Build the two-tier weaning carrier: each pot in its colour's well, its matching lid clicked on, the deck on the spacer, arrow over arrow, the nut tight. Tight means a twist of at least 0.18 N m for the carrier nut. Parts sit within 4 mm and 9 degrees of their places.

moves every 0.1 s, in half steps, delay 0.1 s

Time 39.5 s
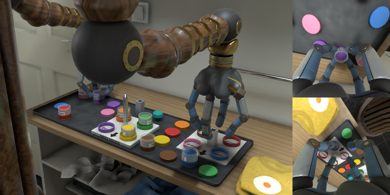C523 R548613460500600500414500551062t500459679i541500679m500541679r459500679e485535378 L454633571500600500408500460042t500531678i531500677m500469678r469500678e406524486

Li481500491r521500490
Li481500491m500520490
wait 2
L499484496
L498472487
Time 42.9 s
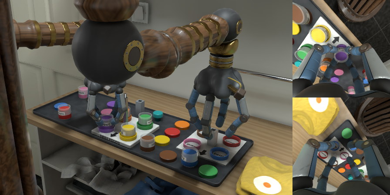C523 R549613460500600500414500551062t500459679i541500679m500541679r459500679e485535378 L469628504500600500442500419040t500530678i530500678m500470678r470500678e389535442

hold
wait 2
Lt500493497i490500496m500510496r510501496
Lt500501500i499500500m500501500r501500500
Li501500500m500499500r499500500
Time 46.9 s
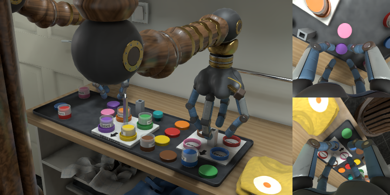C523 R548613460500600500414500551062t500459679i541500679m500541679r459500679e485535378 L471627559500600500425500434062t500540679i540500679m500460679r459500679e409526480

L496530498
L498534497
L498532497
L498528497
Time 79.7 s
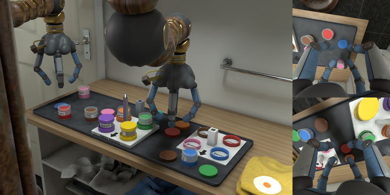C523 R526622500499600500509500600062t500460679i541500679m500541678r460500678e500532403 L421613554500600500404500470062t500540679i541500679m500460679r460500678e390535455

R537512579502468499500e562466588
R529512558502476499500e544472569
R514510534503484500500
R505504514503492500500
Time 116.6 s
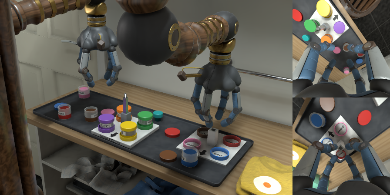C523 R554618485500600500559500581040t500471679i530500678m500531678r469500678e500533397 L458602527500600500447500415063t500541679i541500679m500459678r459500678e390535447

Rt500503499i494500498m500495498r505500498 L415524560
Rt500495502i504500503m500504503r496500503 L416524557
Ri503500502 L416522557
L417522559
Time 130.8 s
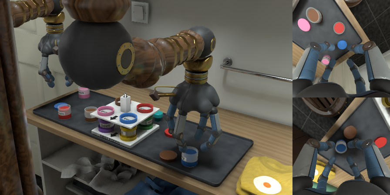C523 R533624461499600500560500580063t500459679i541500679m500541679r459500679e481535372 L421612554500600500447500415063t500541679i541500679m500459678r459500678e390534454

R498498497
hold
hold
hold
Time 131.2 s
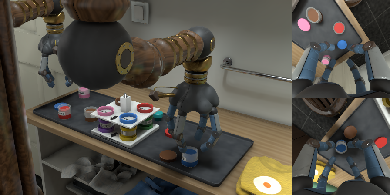C523 R533623461500600500560500580063t500459679i541500679m500541679r459500679e481535372 L421612554500600500447500415063t500541679i541500679m500459678r459500678e390534454

R500510497
R499522496
R499528496
R499530498
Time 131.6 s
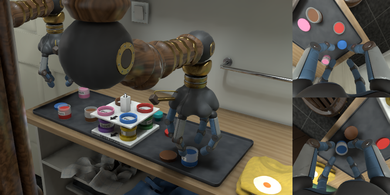C523 R533628460500600500560500580063t500459679i541500679m500541679r459500679e482535372 L421613554500600500447500415063t500541679i541500679m500459678r459500678e390534454

R500524500
R499514498
R500506497
hold
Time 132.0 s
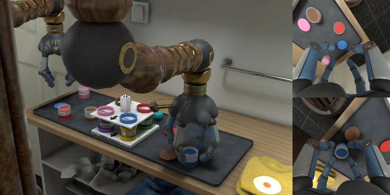C523 R533632460500600500560500580063t500459679i541500679m500541679r459500679e482535373 L421612554500600500447500415063t500541679i541500679m500459678r459500678e390534454

hold
R499498498
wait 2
Rt500505500i495500500m500495500r506500500
Rt500511500i489500500m500489500r512500500
Rt500512500i489500500m500488500r512500500
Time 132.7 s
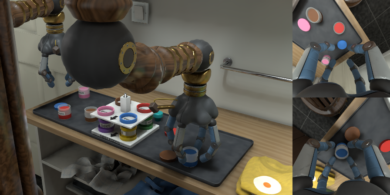C523 R533632460500600500560500580054t500464679i537500679m500537679r463500679e482535373 L421613554500600500447500415063t500541679i541500679m500459678r459500678e390534454

Rt500502499i497500499m500497499r504500498
Rt500506497i490500496m500490496r511500495
Rt500511495i483500492m500483492r517500492
Rt500515494i479500490m500479490r521500490
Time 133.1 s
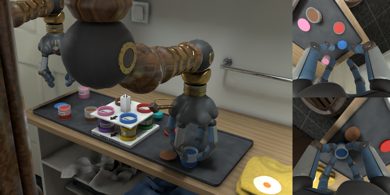C523 R533632460500600500560500580041t500470677i531500678m500530678r471500677e482535373 L421612554500600500447500415063t500541679i541500679m500459678r459500678e390534454

Rt500513494
hold
hold
R499486498
R497470500
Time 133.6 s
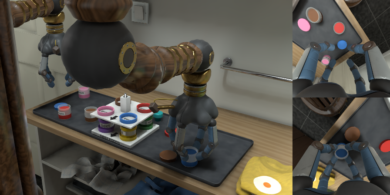C523 R533631460500600500560500580039t500471678i530500677m500529677r472500677e482535373 L421613554500600500447500415063t500541679i541500679m500459678r459500678e390534454

R489456505
R478446513
R458444527
R439448538
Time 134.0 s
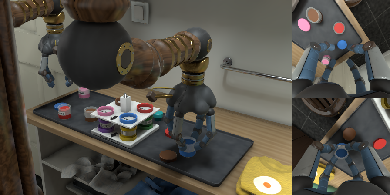C523 R529621463500600501560500580039t500471678i530500677m500529677r472500677e481535371 L421612554500600500447500415063t500541679i541500679m500459678r459500678e390534454

R429452545
R425456550
R425458550500498500500
R427458549
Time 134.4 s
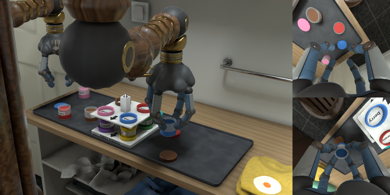C523 R511610475501600500560499580039t500471678i530500677m500529677r472500677e482535375 L421613554500600500447500415063t500541679i541500679m500459678r459500678e390534454

R427460546
R429460548
R424464549
R429474545
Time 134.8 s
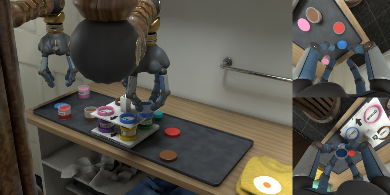C523 R497602485501600500559499580039t500471678i530500677m500529677r472500677e485535382 L421613554500600500447500415063t500541679i541500679m500459678r459500678e390534454

R453496531
R478516513
R494516502
hold
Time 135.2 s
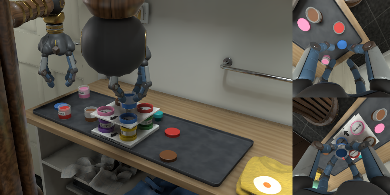C523 R488602491501600500559500581039t500471678i530500677m500529677r472500677e487535387 L421613554500600500447500415063t500541679i541500679m500459678r459500678e390535454

hold
R500498497
hold
hold
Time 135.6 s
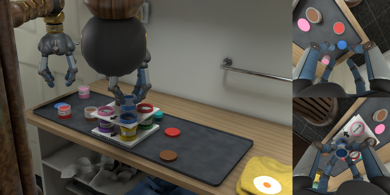C523 R488603491500600500559500581039t500471678i530500677m500529677r472500677e487535387 L421613554500600500447500415063t500541679i541500679m500459678r459500678e390534454

hold
R500514497
R500526497500498500500
R500530497
R500528497
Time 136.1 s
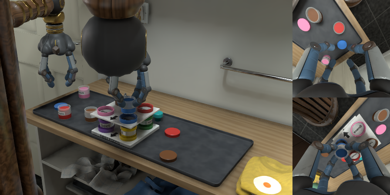C523 R488607491500600500559500581039t500471678i530500677m500529677r472500677e487535387 L421613554500600500447500415063t500541679i541500679m500459678r459500678e390534454

R499524496
R500518497
R500514497
R500508497
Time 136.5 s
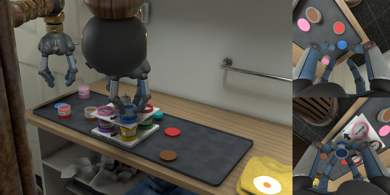C523 R488612491500600500559500581039t500471678i530500677m500529677r472500677e487535387 L421613554500600500447500415063t500541679i541500679m500459678r459500678e390534454

R500504497
hold
hold
Rt500510496i485501494m500486494r515501493
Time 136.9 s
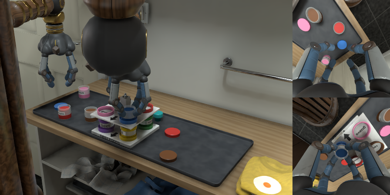C523 R488613491500600500559500581039t500471678i530500677m500530677r472500677e487535387 L421613554500600500447500415063t500541679i541500679m500459678r459500678e390534454

Rt500503499i495500498m500495498r505500498
Rt500499500i501500500m500501500r499500500
Rt500499500i501500500m500501500r499500500
Rt500498500i502500500m500501500r498500500
Rt500498500i502500500m500502500
Rt500496500i504500500m500504500r496500500
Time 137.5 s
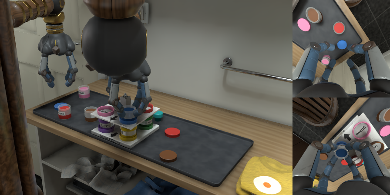C523 R488613491500600500559500581043t500469678i532500678m500532678r469500678e487535387 L421613554500600500447500415063t500541679i541500679m500459678r459500678e390534454

Ri503500500r497500500
Rt500497500r496500500
Rt500497501i502500501m500502501r496500501
Rm500502501
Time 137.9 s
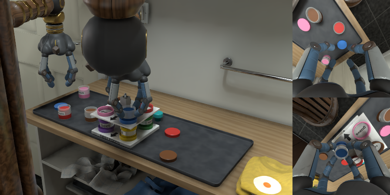C523 R488613491500600500559500581051t500465678i536500678m500535678r466500678e487535387 L421613554500600500447500415063t500541679i541500679m500459678r459500678e390534454

Ri502500501
R500498497t500499500
Rm500501500r499500500
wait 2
R500484497t500497500i503500500m500503500r497500500 L507500493500496500500
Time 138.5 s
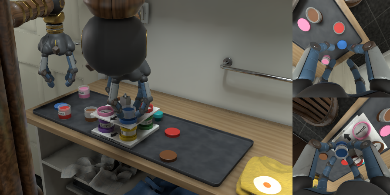C523 R488613491500600500559500581055t500462679i537500679m500537679r463500679e487535387 L421613554500600500447500415063t500541679i541500679m500459678r459500678e390534454

R500470497r497500500 L515502487500492500500
R507454495i503500500m500503500r497500500 L525506477500486500500
R518444487 L535508470500480500500
R546456475 L543510464500474500500
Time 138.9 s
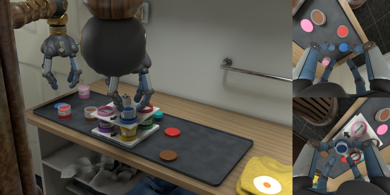C523 R490604490500600500559499581061t500460679i540500679m500540679r460500679e487535385 L427614550500600500456500410063t500541679i541500679m500459678r459500678e390535452

R573480461 L550512460500470500500
R588500455 L552514456500470500500
R590514454 L552514456502470499500
R588520455 L553516457502470499500
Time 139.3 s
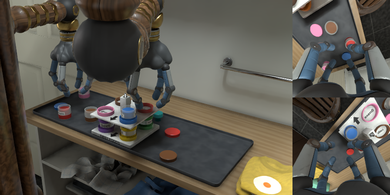C523 R510603480499600500558500581061t500460679i541500679m500541679r459500679e485535379 L439618540499600500482500402063t500541679i541500679m500459678r459500678e389535449

R587520453 L552514459499470498500
R587520453 L552516459499470498500
R587520453 L548516461500472500500
R587520453 L535514470500478500500
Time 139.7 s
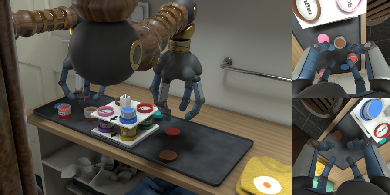C523 R527607471499600500558500581061t500460679i541500679m500541679r459500679e484535376 L449621532499600500502500400063t500541679i541500679m500459678r459500678e390535448

R585520454 L519512482500486497500
R576518461 L509508491500492497500
R563512468
R544508476
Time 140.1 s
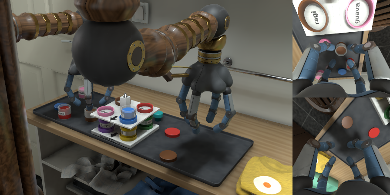C523 R545611463499600500558500581061t500460679i541500679m500541679r459500679e486535377 L453623530500600500510500400063t500541679i541500679m500459678r459500678e390535448

R527506483
R513502491
hold
R499498498
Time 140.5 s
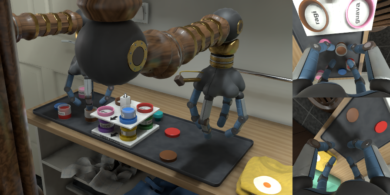C523 R549612461500600500559500581061t500460679i541500679m500541679r459500679e486535377 L452623530500600500509500400063t500541679i541500679m500459678r459500678e390535448

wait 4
R497498500
hold
hold
hold
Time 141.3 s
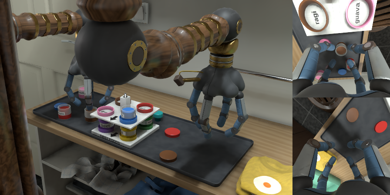C523 R549612461500600500559500581061t500460679i541500679m500541679r459500679e486535377 L452623530500600500509500400063t500541679i541500679m500459678r459500678e390535448

L500510497500494500500
L500520497500490500500
L500528497500494500500
L499530498
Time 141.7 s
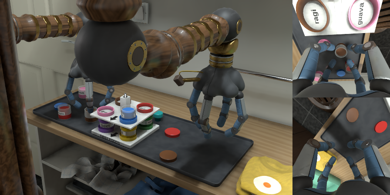C523 R549612461500600500559500581061t500460679i541500679m500541679r459500679e486535377 L453629530500600500514500401063t500541679i541500679m500459678r459500678e391535449

L499524498
L499514498
L498506497
hold
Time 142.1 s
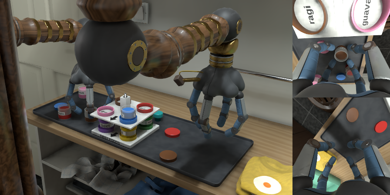C523 R549612461500600500559500581061t500460679i541500679m500541679r459500679e486535377 L453632530500600500514500401063t500541679i541500679m500459678r459500678e391535450

L499500498
hold
Lt500498500i497500500m500502500r502500500
Lt500492500i492500500m500507500r507500500
Lt500489500i488500500m500511500r511500500
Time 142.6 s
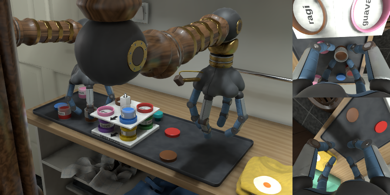C523 R549612461500600500559500581061t500460679i541500679m500541679r459500679e486535377 L453632530500600500514500401058t500538679i538500679m500461678r461500678e391535450

Lt500490500m500511500r511500500
Lt500497498i494500497m500505498r505500498
Lt500500501i498500500m501500500r500499500
Lt500495498i493500497m500507497r506500497
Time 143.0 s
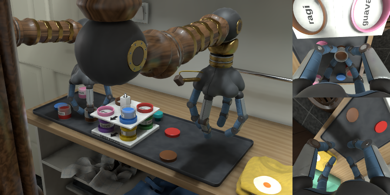C523 R549612461500600500559500581061t500460679i541500679m500541679r459500679e486535377 L453632530500600500514500401043t500531678i530500678m500468678r468500678e391535449

Lt500489496i485500494m500515494r515500494
Lt500485493i478500489m500522490r522500490
hold
hold
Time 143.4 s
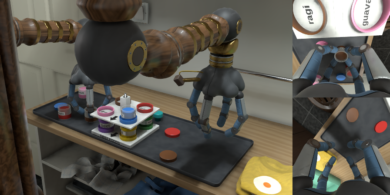C523 R549612461500600500559500581061t500460679i541500679m500541679r459500679e486535377 L453632530500600500514500401039t500529678i529500678m500470678r470500678e391535449

Li480500490m500519491r519500491
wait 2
L499484498t500488494i481499491m500518492r518500492
L499470498
L499456498500506500500
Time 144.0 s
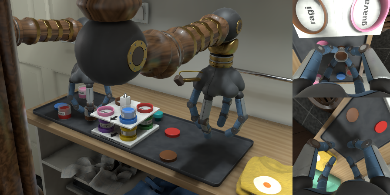C523 R549612461500600500559500581061t500460679i541500679m500541679r459500679e486535377 L453627530500600500513500401039t500529678i529500678m500470678r470500678e391535449

L499446498500514500500
L502436499500522500500
L505432497500530500500
L514434495498534501500
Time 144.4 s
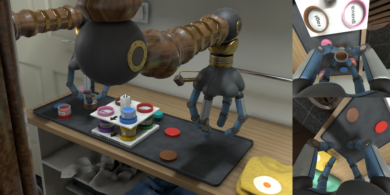C523 R549612461500600500559500581061t500460679i541500679m500541679r459500679e486535377 L453615530501600501497501400039t500529678i529500678m500470678r470500678e389535447

L526440492498534501500
L545456490498534501500
L558472486498534501500
L567480484500534500500t500489495i482499492m500517492r517500492
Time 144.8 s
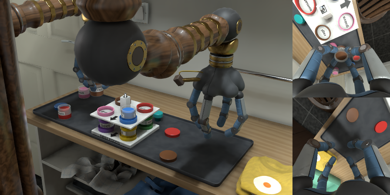C523 R549612461500600500559500581061t500460679i541500679m500541679r459500679e486535377 L463605527500600500471500404039t500529678i529500678m500470678r470500678e393535450

L566486483500532500500
L566488483500532500500
L563488482500532500500
L547492486500526500500
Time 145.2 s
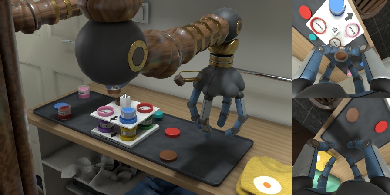C523 R549612461500600500559500581061t500460679i541500679m500541679r459500679e486535377 L479602524499600500446500416039t500529678i529500678m500470678r470500678e399534455

L529498492499516498500
R497498500 L510502497499508498500
L502500499
hold
